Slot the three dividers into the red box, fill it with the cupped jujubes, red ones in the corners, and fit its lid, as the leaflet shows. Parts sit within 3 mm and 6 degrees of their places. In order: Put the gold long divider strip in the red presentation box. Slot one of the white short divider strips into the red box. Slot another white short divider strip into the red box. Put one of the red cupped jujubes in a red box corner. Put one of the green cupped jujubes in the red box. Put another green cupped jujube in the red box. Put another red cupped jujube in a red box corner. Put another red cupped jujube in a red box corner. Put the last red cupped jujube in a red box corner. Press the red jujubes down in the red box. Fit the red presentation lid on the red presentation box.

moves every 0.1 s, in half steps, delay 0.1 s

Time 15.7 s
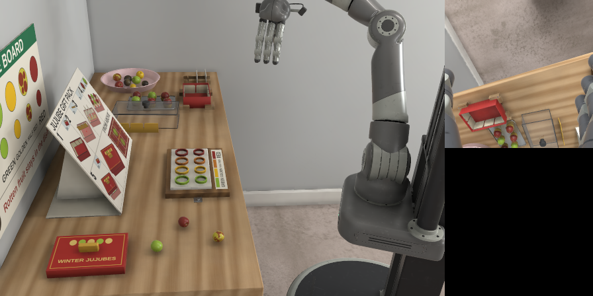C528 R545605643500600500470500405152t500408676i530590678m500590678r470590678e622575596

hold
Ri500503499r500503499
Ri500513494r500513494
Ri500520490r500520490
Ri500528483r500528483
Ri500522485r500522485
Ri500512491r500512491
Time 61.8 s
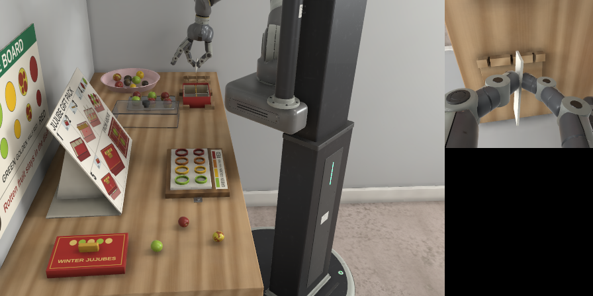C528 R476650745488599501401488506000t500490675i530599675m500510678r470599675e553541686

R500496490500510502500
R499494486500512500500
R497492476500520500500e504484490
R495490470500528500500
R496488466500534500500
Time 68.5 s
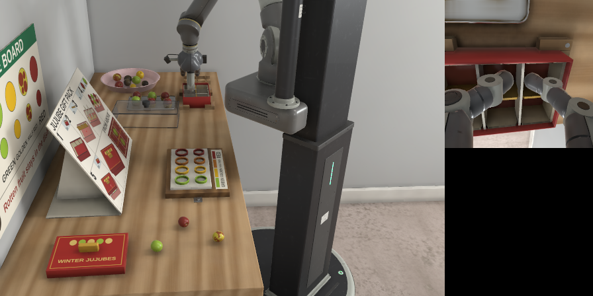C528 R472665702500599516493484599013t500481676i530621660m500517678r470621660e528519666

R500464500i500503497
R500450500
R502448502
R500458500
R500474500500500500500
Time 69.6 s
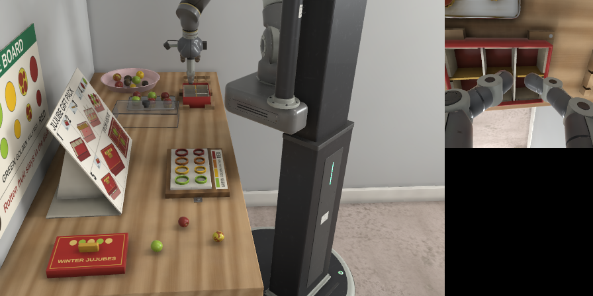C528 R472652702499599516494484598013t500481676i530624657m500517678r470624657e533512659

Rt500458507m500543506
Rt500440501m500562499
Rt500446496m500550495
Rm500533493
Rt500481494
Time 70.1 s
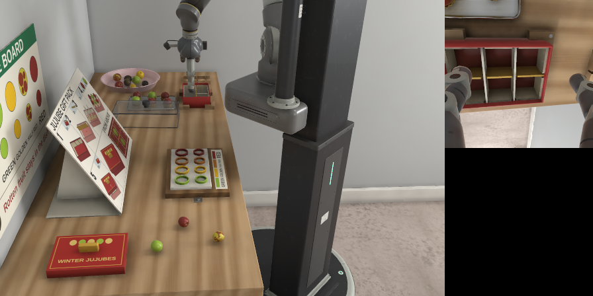C528 R472652702499599516493484598137t500421681i530624657m500581681r470624657e533512659

Rt500489495
Rt500493497
R494498498500502500500t500505499m500492500
R484492497500506500500t500511500m500488500
R480490495500506500500m500489500
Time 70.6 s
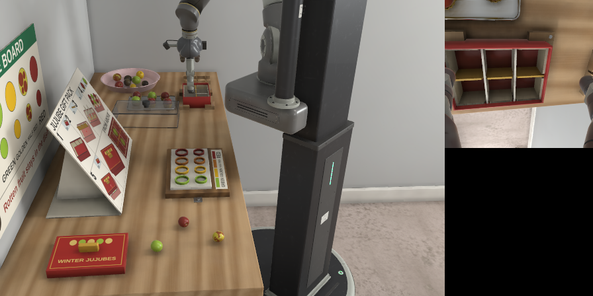C528 R471651702500599516495484599150t500412677i530624657m500585679r470624657e533512659

R484494495500504500500t500509499m500489500
R484494495500506500500t500507499m500489500
R474492493498510500500t500507499m500489499
R457494488498514500500t500507500m500489500e478512507
R437502481498520500500t500507500m500488500e463518512
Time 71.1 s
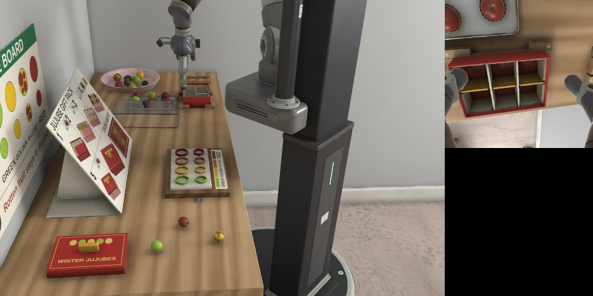C528 R463649700501599515504485599116t500426676i530624657m500565678r470624657e528514659

R429510479498524500500t500508500m500487500e448524510
R429520479498522500500t500508500m500488500e444530511
R443524483500518502500t500509500m500488499e452528510
R461522490500514502500t500509500m500488493
R482514495500508502500t500510500m500488488
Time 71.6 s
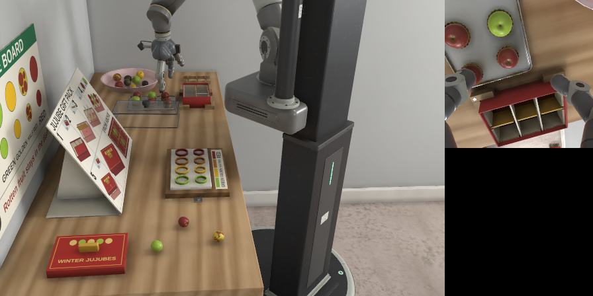C528 R447653696503599514522486597089t500436676i530624657m500548677r470624657e517520662

Rt500510500m500487484
R500500500t500510500m500489489
R500500500500500500500t500509499m500490494
Rt500511492m500498498
Rt500512487m500496499
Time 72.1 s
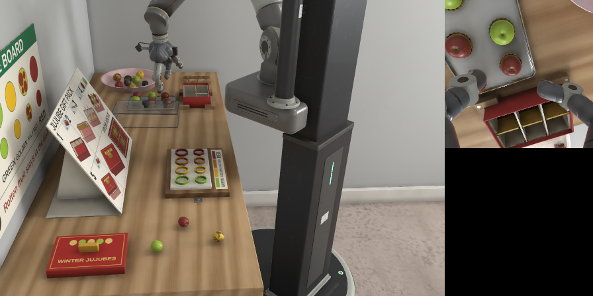C528 R446655695503599514524486596057t500449676i530624657m500530661r470624657e514521662

Rt500512484
R500498500t500512488
Rt500509493
Rt500507497
Rt500495505i500500501m500497499
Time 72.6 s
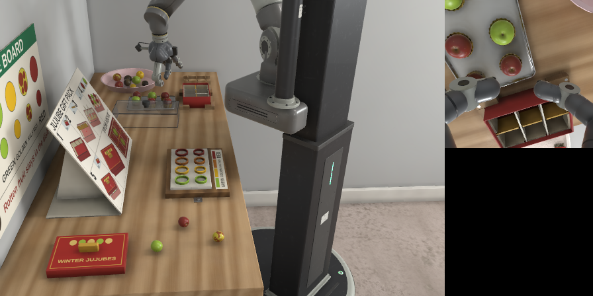C528 R446655695503599514524486596036t500468657i530624657m500527660r470624657e514521662

Rt500499503i500496504m500489496r500497502
Rt500503500i500501500m500500501r500500499
Ri500501499m500503501r500501499
hold
hold
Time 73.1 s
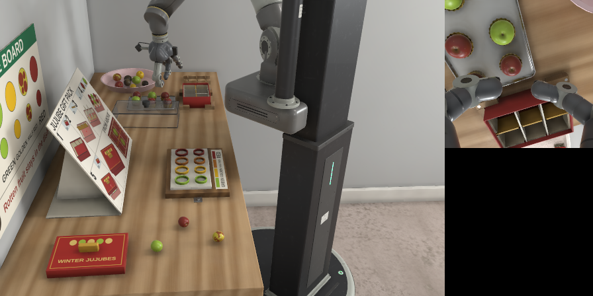C528 R446655695503599514524486596032t500470659i530624658m500525660r470624657e514521662

Ri500503497
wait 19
R502518498
R504536496
R502548498
R500550498
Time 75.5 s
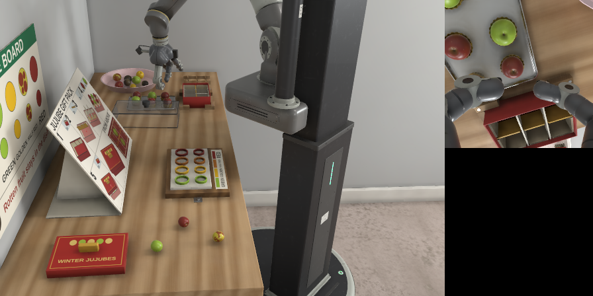C528 R446659695503599513524486596032t500471658i530622659m500527660r470625657e513523663

R500542500
R502530500
R500516500
hold
hold
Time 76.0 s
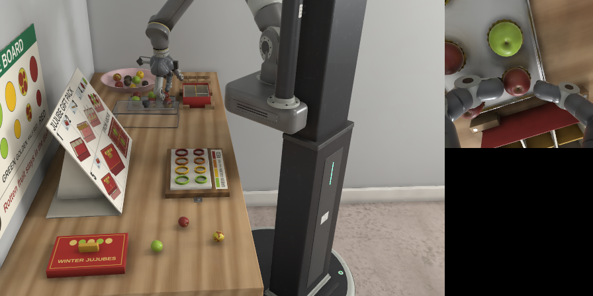C528 R446668695503599513524486596032t500471658i530622659m500527660r470625657e509528666

R502498500t500504500i500502498m500496500
Rt500505500m500495500
hold
Rt500504500i500503497m500495500
Rt500499499m500498499
Rt500501499i500501499m500495498r500496503
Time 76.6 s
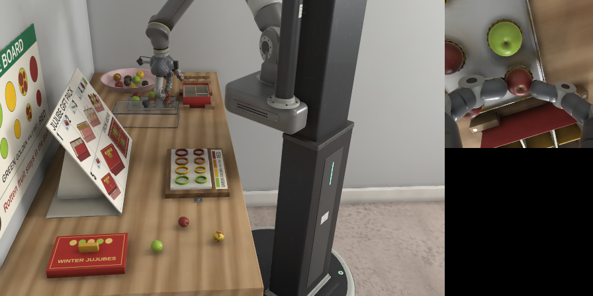C528 R446668695503599514524486596025t500475659i530621660m500523661r470625657e509528666

Rt500502498i500496503m500494497r500493506
Ri500493506r500493506
Rt500504498i500493506m500494498r500492506
R500490500i500495504r500492506
R500478500i500495503r500492506
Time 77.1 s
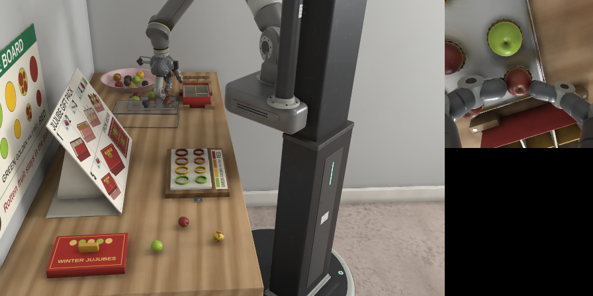C528 R446668695503599513524486596024t500474658i530613667m500522660r470615665e509528666

R500460500i500497502r500492505e518482493
R500450500i500498501m500494497r500492505e524478489
R500454500i500496503r500493504e519478487
R500466500r500492504
R500482500
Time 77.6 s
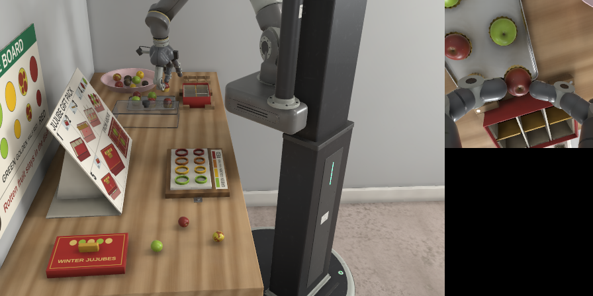C528 R446657695503599514524486596024t500474658i530607671m500522660r470604672e514523663

R500494500i500501499r500494503
Rr500495502
hold
hold
R506496504500496500500
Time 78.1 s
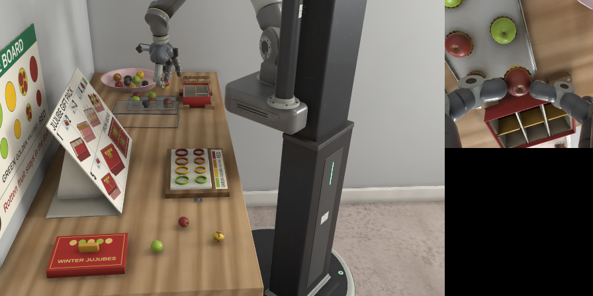C528 R446656695503599514524486596024t500474658i530603674m500522660r470595676e514521662

R514492505498490500500
R522488509498486500500
R525488511498484500500
R518490509498488500500
R512494505500492500500
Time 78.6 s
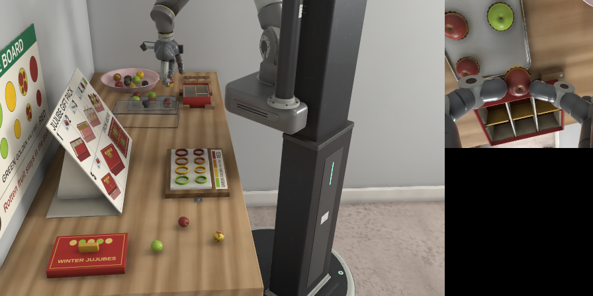C528 R451653697502599513513487598024t500474658i530602674m500522660r470595676e519520663

R514494505500490500500
R522492507498484500500
R537490516496478500500
R547488524496472500500
R553490526496466500500
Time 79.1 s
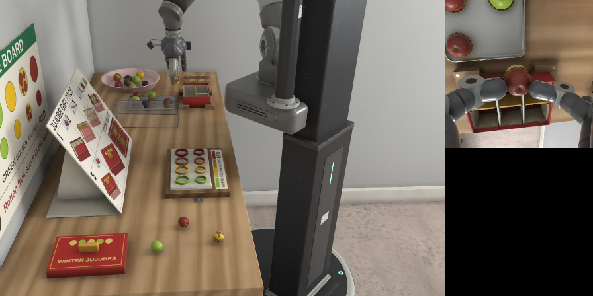C528 R458651700500599511498489599024t500474658i530602674m500522660r470595676e525518663

R555494523496466498500e557498513
R555500523496466498500
R555506525496464498500
R555508525496464498500
R553512524496466498500
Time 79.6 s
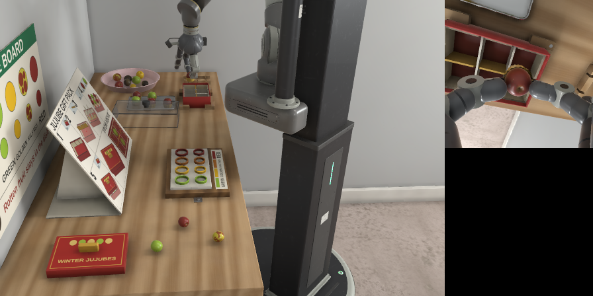C528 R473651706497600507464492593024t500474658i530602674m500522660r470595676e540517666

R547520522498470498500
R539528516498476498500
R522538509498486498500
R508544504500494500500
R498538502e495522520
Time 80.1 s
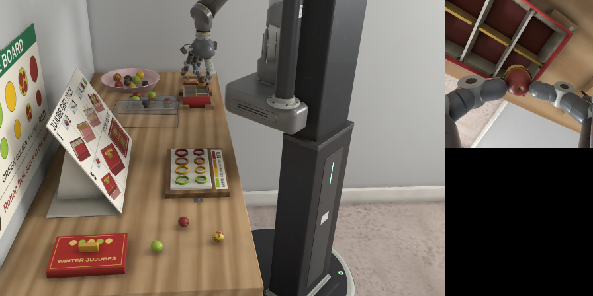C528 R483659710497600504445495583024t500474658i530602674m500522660r470595676e547521671

R498524500t500503499i500504497m500495498
R500512502t500501500i500502499m500498500
Rt500499500i500501500m500501500
Rt500498500m500502500
Ri500504497m500503500r500505497
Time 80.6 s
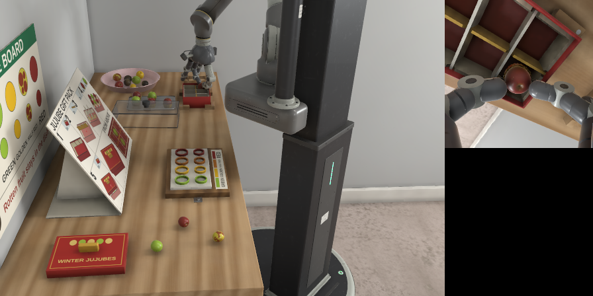C528 R483663711497600504444495583024t500474658i530602674m500522660r470595676e546525674

Rt500499500i500513491r500516492
Ri500517488r500517491
Rr500520487
Ri500510492r500514489
Ri500506494r500511491
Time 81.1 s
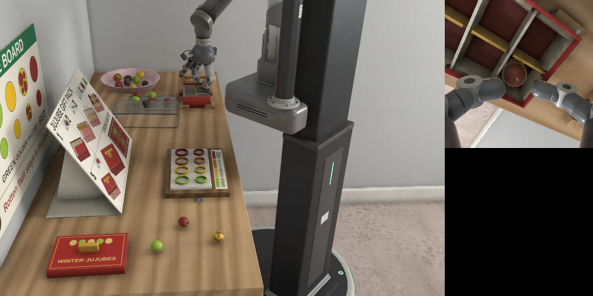C528 R483663711497600504444495583028t500473658i530619662m500524660r470616664e546525674

Rr500506495
R500496498i500503497r500504497
R498484498500498500500i500503497
R494470498500496500500t500499500i500503497m500502500
R482466491500488500500i500503497
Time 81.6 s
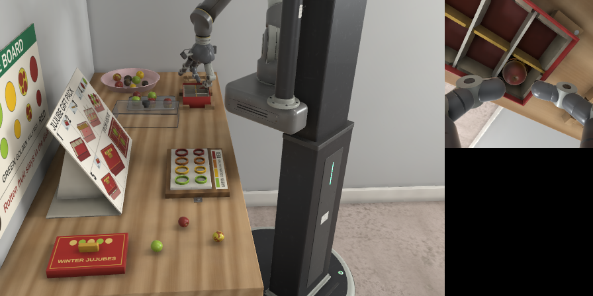C528 R482661710497600504444495582028t500473658i530620662m500524660r470625657e547524673

R465470484502478500500i500503497
R453476478502470502500t500499500i500503497
R445478475500466502500i500503497
R445480475500466502500e486506505
R443484475502466502500i500505496e484506507
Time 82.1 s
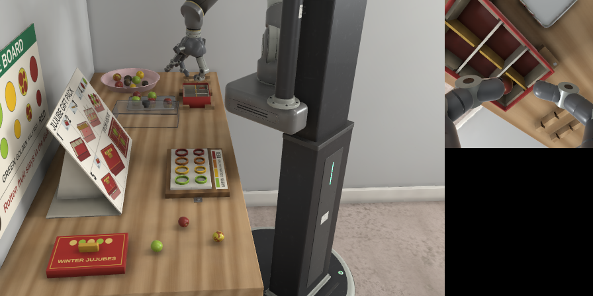C528 R471653705495600504425493566031t500472658i530616664m500526660r470625657e544521671

R443486473502464502500e482508507
R443488471500464502500
R443492473500466502500i500505496
R443494475500466502500i500504496
R443496473500466504500
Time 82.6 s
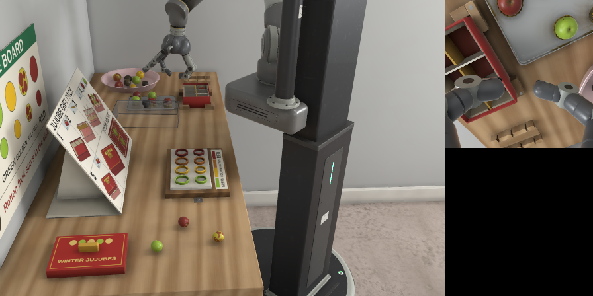C528 R455650698492600503407491537031t500472658i530621660m500526660r470625657e539524673

R443498473502466504500i500504496
R443498473502466502500
R441500473500466502500e471526515
R441504473500464504500
R443508475500466504500
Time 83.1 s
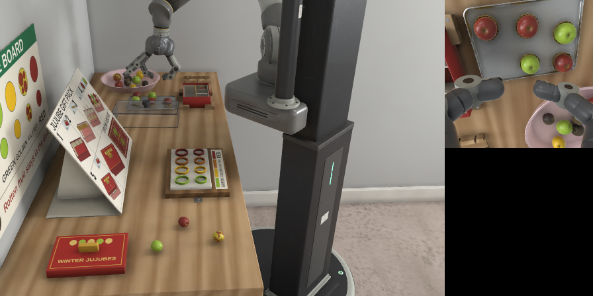C528 R439650690489599501401489504031t500472658i530621660m500526660r470625657e530529676

R447508474500468502500
R451510476500470502500
R463508484500478502500
R475506489500484502500
R486504493500490502500
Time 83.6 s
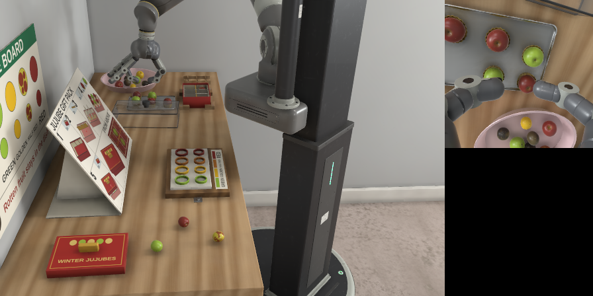C528 R426652685488599497403488478031t500472658i530621660m500526660r470625657e521536678

R488502495500494502500
R482504493500490502500
R475508489498486502500
R475508487498486500500
R482506491500488500500
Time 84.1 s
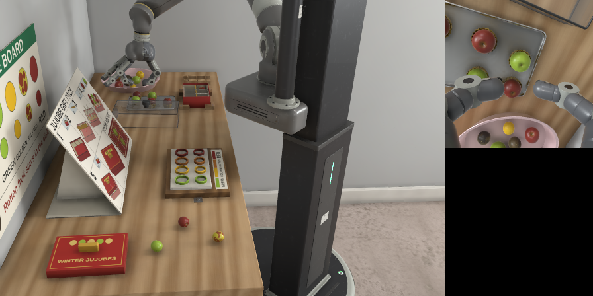C528 R420654682487599495407486466031t500472658i530621660m500526660r470625657e516540679

R490504494
hold
hold
R502498502
R502502500
R500518500e500514510
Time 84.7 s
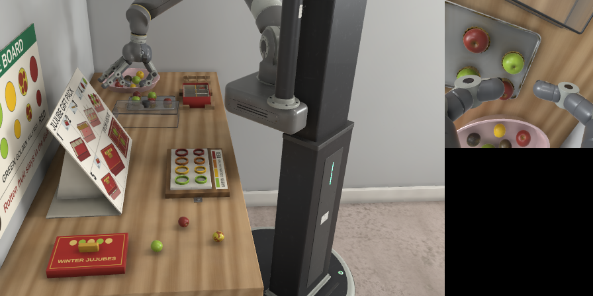C528 R419655681487599495408486463031t500472658i530621660m500526660r470625657e515541679

R498534498500498500500
R498546498
R500550498
R500544500
R500530500
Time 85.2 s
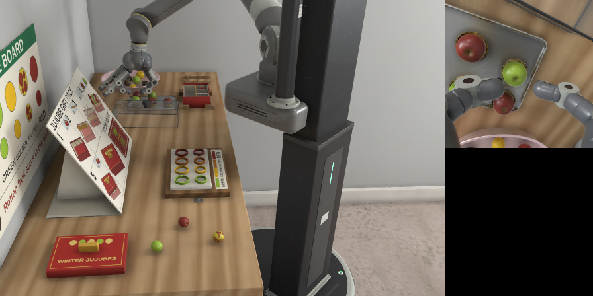C528 R419665681487599495408486463031t500472658i530621660m500526660r470625657e512548682

R502514500
hold
R500500502
R500500502t500504500i500503497m500495500
Rt500505500
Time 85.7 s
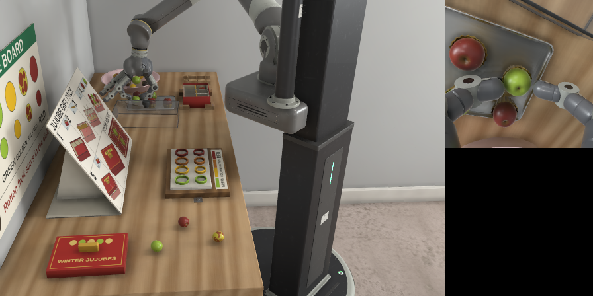C528 R419668681487599495408486463031t500472658i530621660m500526660r470625657e512548682

Rm500495500
Rt500504500i500504496m500495500
Rt500500499i500504497m500496498r500499501
R500500498t500501498i500500499m500494496r500495504
Rt500502498i500495504m500493496r500493506
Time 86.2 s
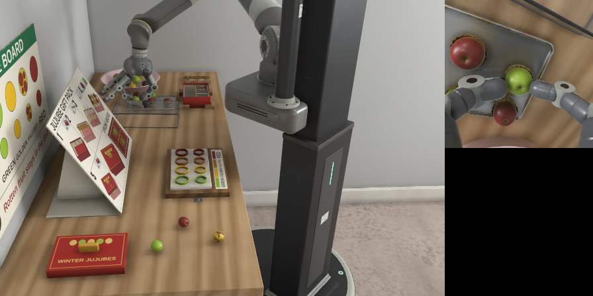C528 R419668681487599495408486463024t500474658i530622660m500522661r470625657e512548682

Rt500504498i500492506m500493497r500493506
Ri500492506m500494498r500492506
R500490500i500492506r500492506
R500478500i500492505r500492506
R500460500i500492505r500492505
